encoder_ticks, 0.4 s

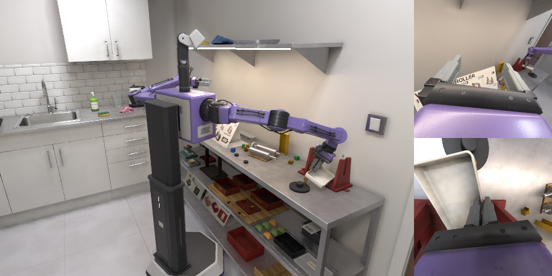R joints 94 76 61 54 87 107 115, 412 -602 70, -16 36 -92, -2 93 37, 11. L joints 114 104 84 131 -27 -34 139, 462 250 435, 65 -76 -7, -76 -64 -7, 94. Torso joints 819. Base. Camera -835 -1153 691, 63 70 -33, 74 -68 -2
3114,2908,2746,2665,3039,3271,3362,11,3342,3235,2999,3543,1744,1664,3634,94,819,0,0,2048

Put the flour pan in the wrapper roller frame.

3131,2915,2745,2674,3021,3287,3362,0,3342,3236,2999,3544,1744,1664,3633,94,819,0,0,2048
